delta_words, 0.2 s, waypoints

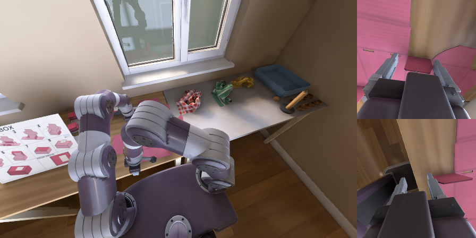R -234 690 169, -22 97 -5, -23 0 97, 56. L -303 689 458, 0 100 -1, -22 1 98, 94. Base. Camera 1516, 0 81 59, 100 0 0

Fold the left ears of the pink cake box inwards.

R left 2 up 11 away 11 ccw 1 L right 3 up 11 near 12 tipaway 0 B500499500
